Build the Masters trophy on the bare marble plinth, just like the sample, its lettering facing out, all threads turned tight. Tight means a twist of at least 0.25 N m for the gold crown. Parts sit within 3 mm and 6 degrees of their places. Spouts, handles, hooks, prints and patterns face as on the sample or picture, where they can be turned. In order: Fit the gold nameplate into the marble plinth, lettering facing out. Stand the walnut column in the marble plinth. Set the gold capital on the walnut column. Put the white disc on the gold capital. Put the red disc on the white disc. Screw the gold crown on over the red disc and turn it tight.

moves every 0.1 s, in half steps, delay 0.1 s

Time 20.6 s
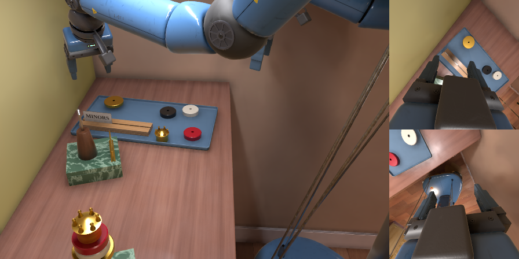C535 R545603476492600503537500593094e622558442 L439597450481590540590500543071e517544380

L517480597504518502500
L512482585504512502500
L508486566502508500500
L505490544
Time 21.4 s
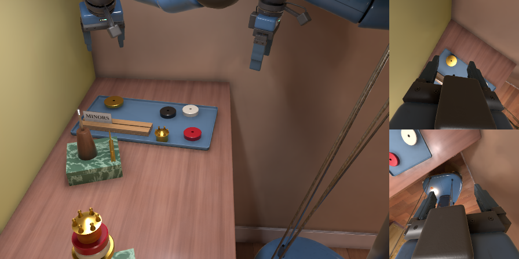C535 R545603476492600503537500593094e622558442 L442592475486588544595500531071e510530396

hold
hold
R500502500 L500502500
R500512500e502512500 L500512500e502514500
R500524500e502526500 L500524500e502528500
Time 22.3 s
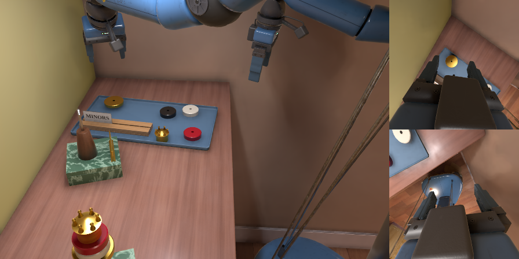C535 R545613476492600503537500593094e622565442 L442601475486588544595500531071e510537396

R500540500e502540500 L500538500e500542500
R500538500e500540500 L500536500e502542500
R500538500e500540500 L500538500e500542500
R500540500e502540500 L500542500e500542500
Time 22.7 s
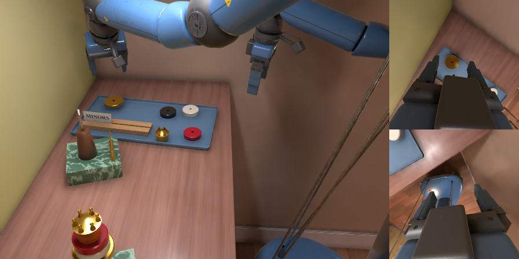C535 R545622476492600503537500593094e622575442 L442611475485588545595500531071e510547396

R500540500e502540500 L500540500e500542500
R502540500e502540500 L500538500e500542500
R502538500e502540500 L500538500e502542500
R500540500e500540500 L500540500e500542500
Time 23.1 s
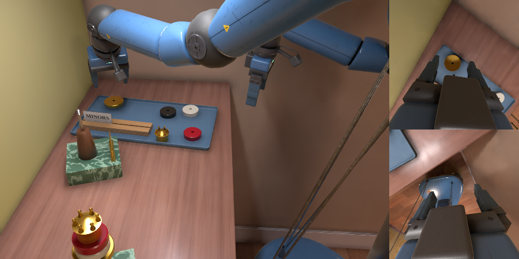C535 R545632476492600503537500593094e622584441 L442620475485588544595500531071e510556396

R500538500e500540500 L500538500e500542500
R500532500e500540502 L500532500e502544498
R500520500e498532502 L500520500e502536498
hold
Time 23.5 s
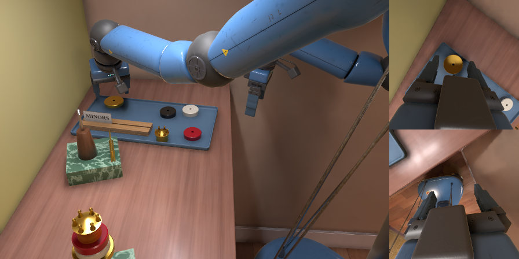C535 R546639476492600503537500593094e622593442 L442628475485588545595500531071e510565396

hold
L502500500
hold
hold
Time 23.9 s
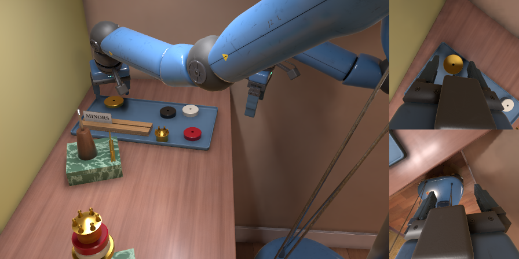C535 R545640476492600503537500593094e622595442 L442628475485588545595500531071e510567396

L500512500
L502522500
L502524500
L500522500
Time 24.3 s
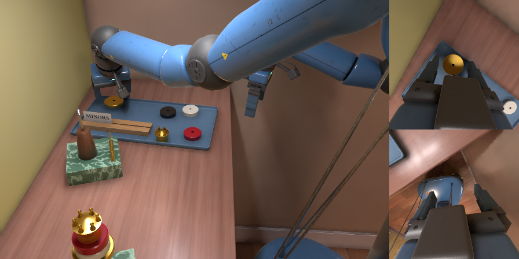C535 R545640476492600503537500593094e622595442 L442631475486588545595500531071e510567396

L500518498
L500512498
L500506500
hold
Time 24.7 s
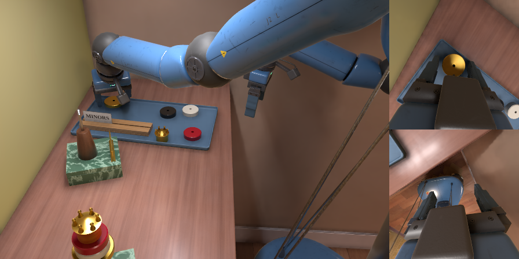C535 R545640476492600503537500593094e622595442 L442635475486588545595500531071e509566397

hold
L500498500500500500471
hold
hold
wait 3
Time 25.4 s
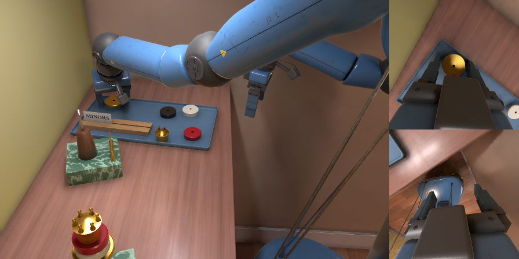C535 R545640476492600503537500593094e622595442 L442635475486588544595500531058e509566397

hold
hold
R500496500 L502496500
R500488500e502488500 L502488500e502490500
R500474498e502472500 L500474500e500472500
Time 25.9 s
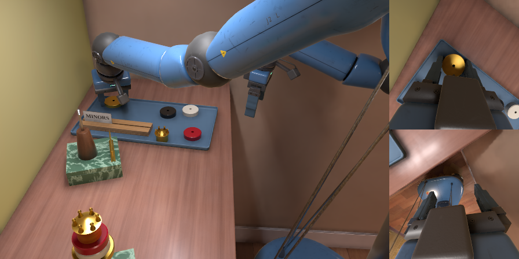C535 R545639476492600503537500593094e622595442 L442635475486588544595500531054e509566397

R500462498e502462500 L500460500e500462500
R502452500e500460500 L502452498e502464498
R502450500e500460500 L502450498e504464498
R500456500e500460500 L500456500e502462498
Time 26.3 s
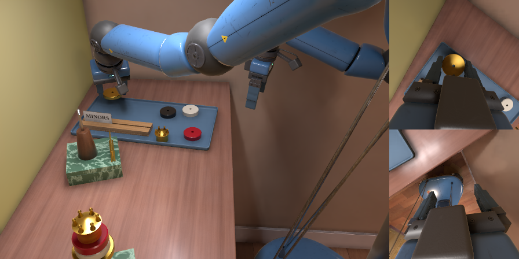C535 R545631476492600503537500593094e622588442 L442626475486588544595500531054e509559397

R498460500e500460500 L500460500e500460500
R500462500e500460500 L500460500e500460500
R500462500e502460500 L500460500e500462500
R500462500e502460500 L500460500e500462500
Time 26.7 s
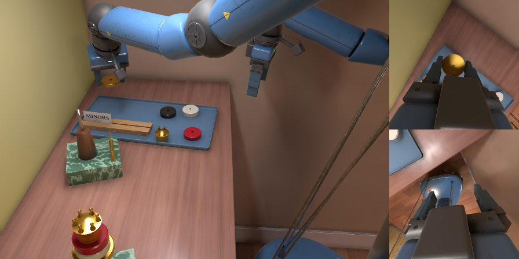C535 R545622476492600503537500593094e621579442 L442617475486588544595500531054e510550397

R500460500e500460500 L500458500e502462500
R500462500e502460500 L500462500e500462500
R500460500e502460500 L502462500e502462500
R502460500e502460500 L500460500e502462500
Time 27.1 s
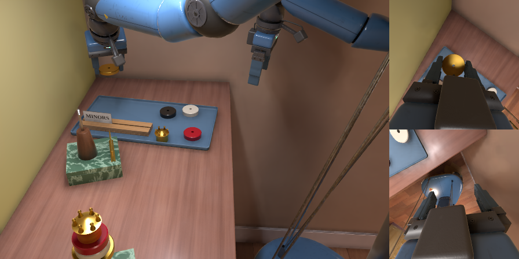C535 R545613476492600503537500593094e621570442 L442608475485588545595500531054e509541397

R502464500e502460500 L500464500e500462500
R500474500e504460500 L500472500e498460500
R500486500e502472500 L500484500e498470502
hold
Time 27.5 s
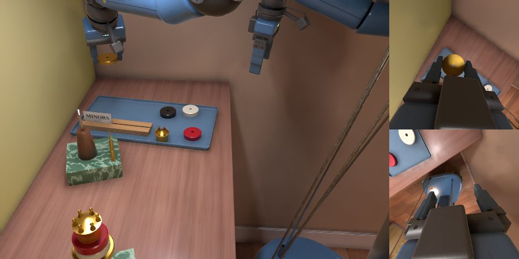C535 R545605476492600503537500593094e622561442 L442600475486588544595500531054e509532397

hold
hold
hold
L502498496
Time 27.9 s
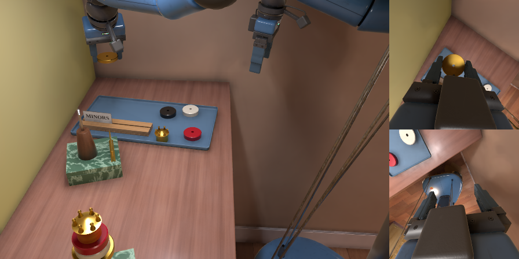C535 R545605476492600503537500593094e622560442 L442600475485588544595500531054e509531397

L500494482
L500492462500498502500
L499490436500492500500
L496486414500486500500
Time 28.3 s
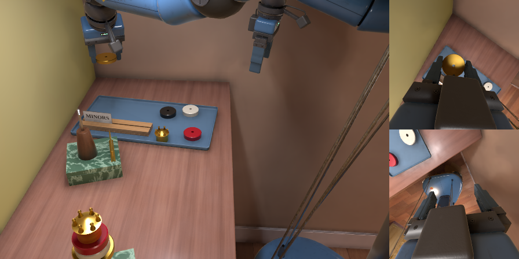C535 R545605476492600503537500593094e622560442 L442599471485588544595500532054e511535393

L497482404500482500500
L496480400500478500500
L496480398500476500500
L496482398500476500500
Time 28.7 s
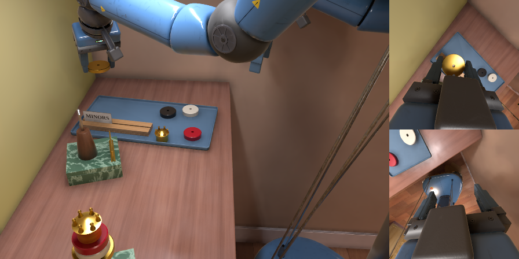C535 R545605476492600503537500593094e622560442 L441596450479588542590500544054e519547380

L496482400500476500500
L496484400500476500500
L496492400500478498500
L495500404500480498500
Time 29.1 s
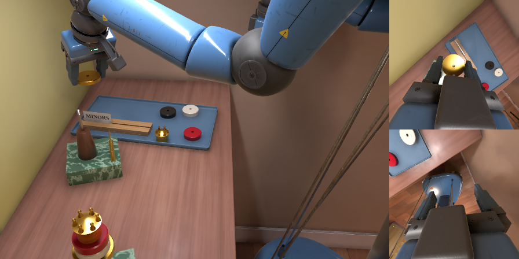C535 R545605476492600503537500593094e622560442 L441592427471588538580500560054e527554369

L495506424500486500500
L498510446
L498508466498498500500
L500504482
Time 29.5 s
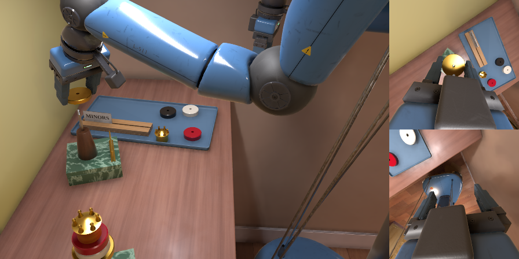C535 R545605476492600503537500593094e622560442 L440593410468588535573500568054e532557362

L501502492
hold
L500498500
hold
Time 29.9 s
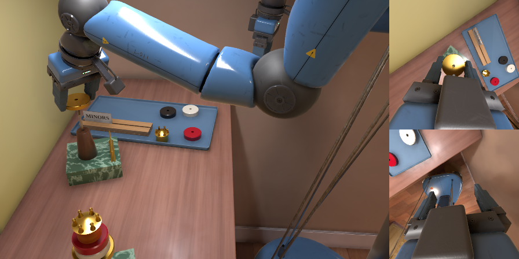C535 R545605476492600503537500593094e622560442 L440594407468588534573500568054e533558361

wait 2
L500510502
L498522502
L498536502
L500544500
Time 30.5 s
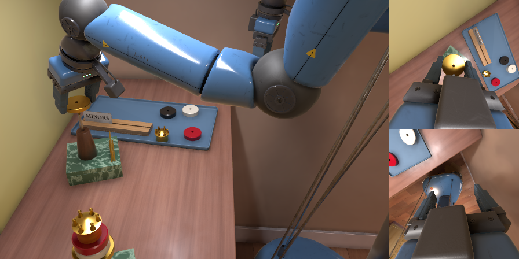C535 R545605476492600503537500593094e622560442 L440596408468588534573500568054e533558361

L502548500
L500546500
L500534500
L502520500
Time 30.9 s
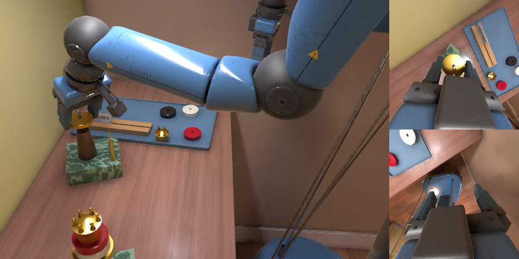C535 R545605476492600503537500593094e622560442 L440607408468588534573500568054e534558361

hold
hold
L500500500
hold
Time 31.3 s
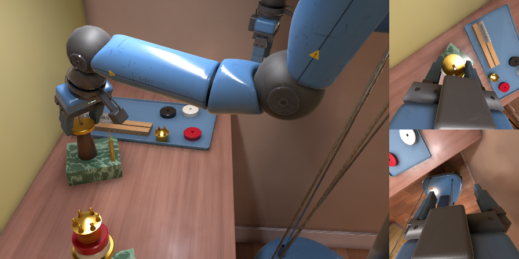C535 R545605476492600503537500593094e622560442 L440609408468588534573500568054e534558361

hold
hold
hold
hold
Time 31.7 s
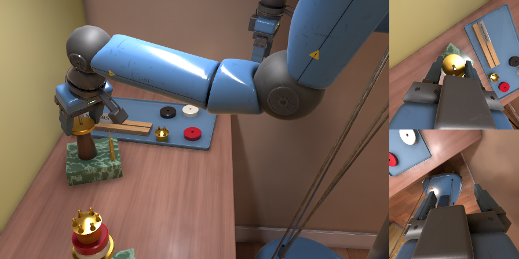C535 R545605476492600503537500593094e622560442 L440609408468588534573500568054e534558361

L500500500500500500512
hold
hold
hold
hold
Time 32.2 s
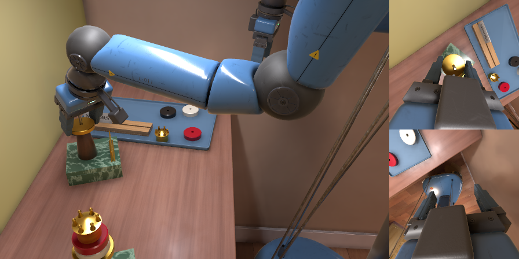C535 R545605476492600503537500593094e622560442 L440609408468588534573500568057e534558361

L500500500
L500496500
L500482502
L503464508500504500500
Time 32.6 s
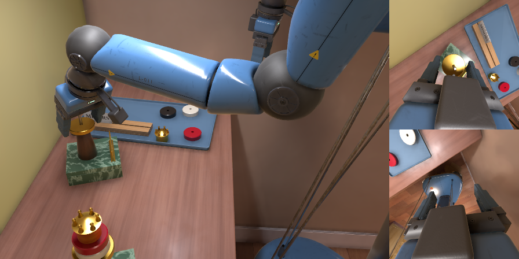C535 R545605476492600503537500593094e622560442 L440609408468588534573500568066e534558361

L507448523500512500500
L513446543498522498494
L527466563496534496500
L541492578496544496500
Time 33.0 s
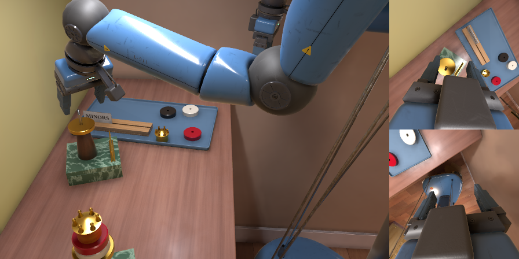C535 R545605476492600503537500593094e622560442 L442598415473589537581500558066e532557362

L555516576496548498500
L564530569496550498500
L571538560494552497500
L575538554494552499500
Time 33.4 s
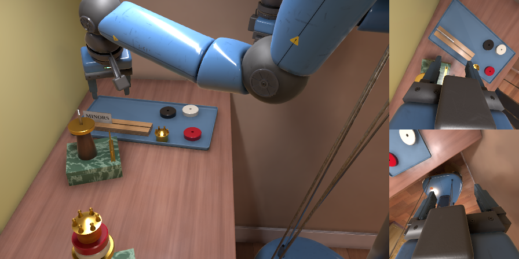C535 R545605476492600503537500593094e622560442 L455603431490591540597500524060e530556368

L576540550496550500500
L578542549496550498500
L576542552494552501500
L575542554494550501500
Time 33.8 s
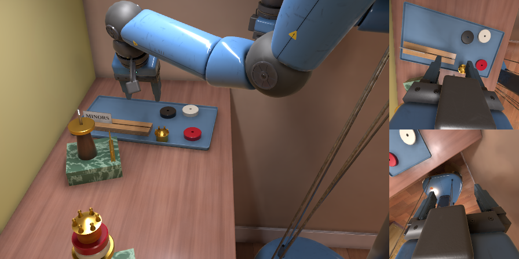C535 R545605476492600503537500593094e622560442 L472612443506593537599500484060e532556372

L573544554496542500500
L571544554498532500500
L567542555498518500500
L561540553500508500500
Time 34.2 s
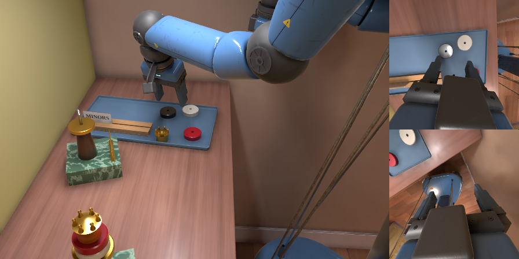C535 R545605476492600503537500593094e622560442 L488622456515594531590500456060e533554379

L547532543
L534520530
L520512518
L511508511
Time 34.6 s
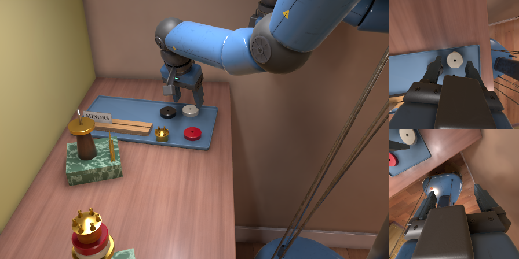C535 R545605476492600503537500593094e622560442 L498628464516594530589500454060e535552384

L504504504
hold
hold
L502508500
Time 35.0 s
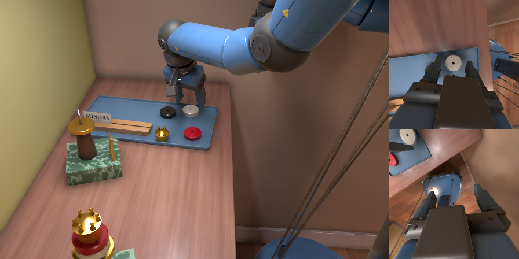C535 R545605476492600503537500593094e622560442 L499629465516594531589500455060e536552385

L502520500
L500522500
L500520500
L500516500
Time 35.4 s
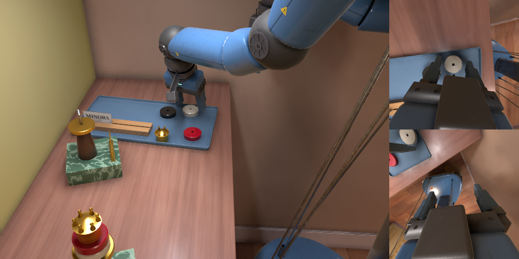C535 R545605476492600503537500593094e622560442 L499633465516594531589500455060e535551386

L500512500
hold
hold
L500500500500500502472
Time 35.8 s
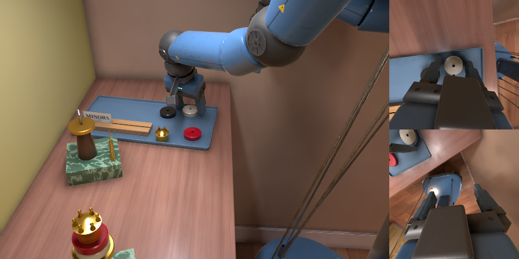C535 R545605476492600503537500593094e622560442 L499636465516594531589500455060e534551387

hold
hold
hold
hold
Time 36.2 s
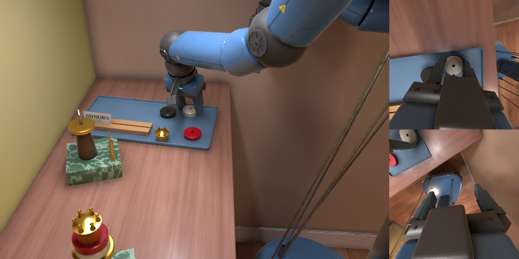C535 R545605476492600503537500593094e622560442 L499636465515594531589501455045e534551387

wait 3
L500484498
L495466493
L480450480
L464440466
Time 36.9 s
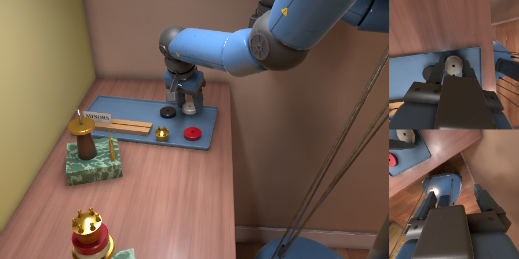C535 R545605476492600503537500593094e622560442 L499632464515594531589501455045e535552385

L452442453
L443446446
L441450442
L439454443
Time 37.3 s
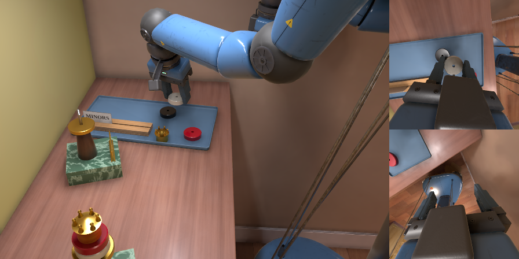C535 R545605476492600503537500593094e622560442 L489619455515594531589501455045e534554379

L437456441
L437456441
L437456441
L437458441
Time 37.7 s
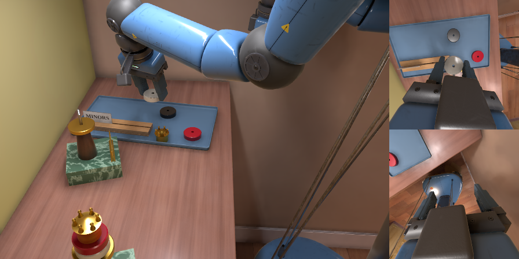C535 R545605476492600503537500593094e622560442 L475609441515594531589501455045e530554375

L437458441
L437458441
L437460439
L437462439
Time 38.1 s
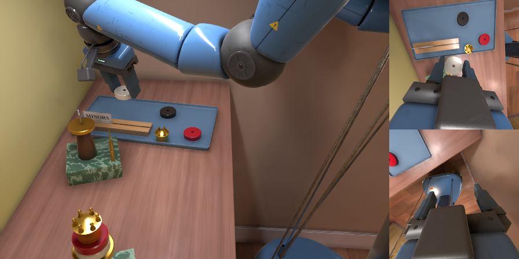C535 R545605476492600503537500593094e622560442 L460600428515594531589501455045e522551372

L439470439
L443484440
L456496451
L470504465
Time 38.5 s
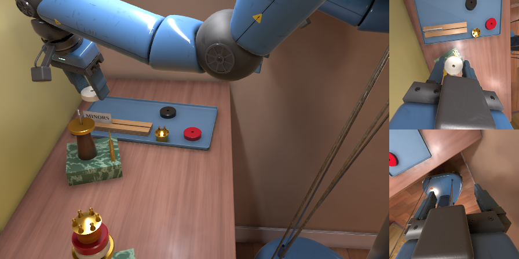C535 R545605476492600503537500593094e622560442 L447593414515594531589500455045e513547369

L481506478
L488504487
L495502495
hold
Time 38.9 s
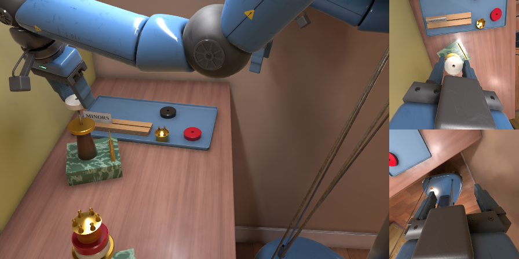C535 R545605476492600503537500593094e622560442 L442594408515594531589501455045e509545367

hold
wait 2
L500508500
L500520500
L500528500
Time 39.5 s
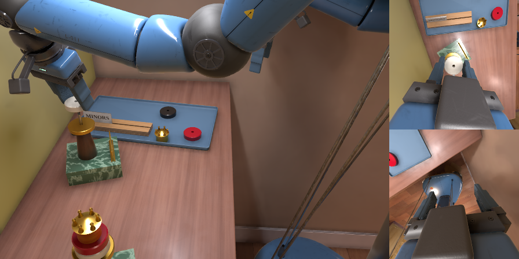C535 R545605476492600503537500593094e622560442 L442596408515594531589500455045e509545367

L500532500
L500534500
L500532500
L500524500
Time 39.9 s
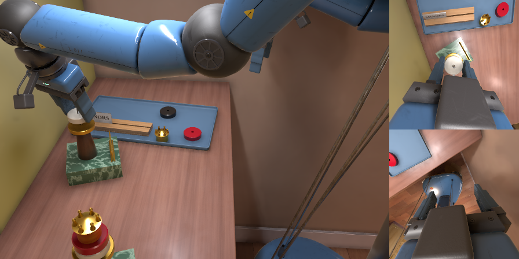C535 R545605476492600503537500593094e622560442 L442603408515594531589500455045e509545367

L500514500
L500506500
hold
hold
L500500500500500498512
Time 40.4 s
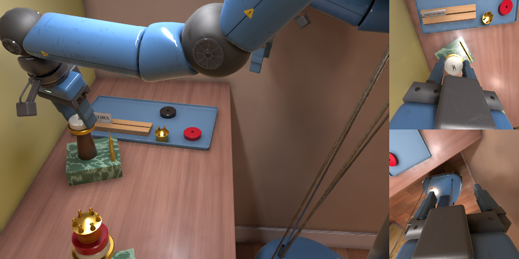C535 R545605476492600503537500593094e622560442 L442606408515594531589501455045e509545367

hold
hold
hold
hold
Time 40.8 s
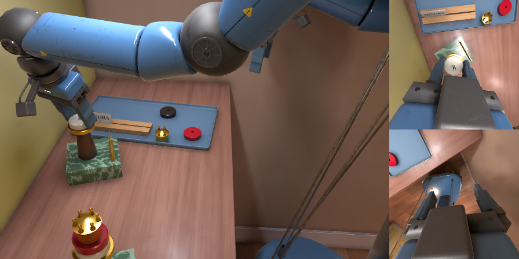C535 R545605476492600503537500593094e622560442 L442606408516594531589500455049e508544367

hold
L504492502
L509478505498498502500
L524470513498494502500
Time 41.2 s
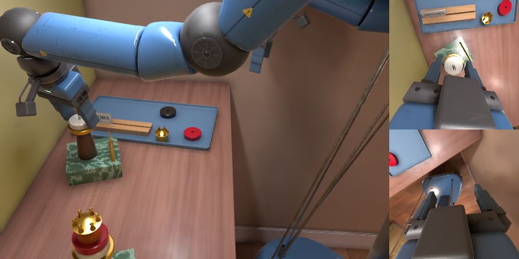C535 R545605476492600503537500593094e622560442 L442606408516594531589500455057e509545367

L545472523496486500500
L562482531494478503504
L568494532490472503500
L568506530488466501500
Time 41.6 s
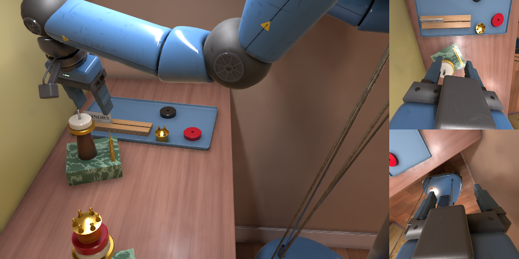C535 R545605476492600503537500593094e622560442 L450600413511595529593501464057e519551367

L564514531490464501500
L564520529490466501500
L564522527488466501500
L561526525488466501500
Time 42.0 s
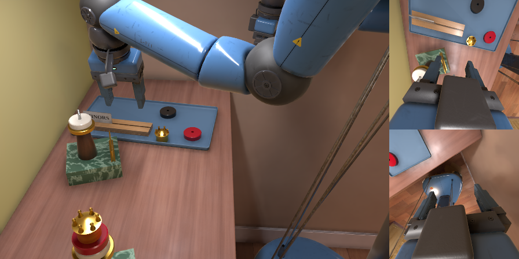C535 R545605476492600503537500593094e622560442 L465603420502597522600500490061e533557367

L561530525490466499500
L561532525490466497500
L557534526488464497500
L555538524490464497500
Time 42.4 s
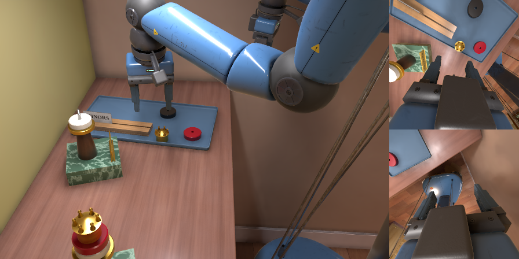C535 R545605476492600503537500593094e622560442 L479609426497599513599500517061e542559367

L555542524489466495500
L555548524489466495500
L553552526491468495500
L547552525493474495500
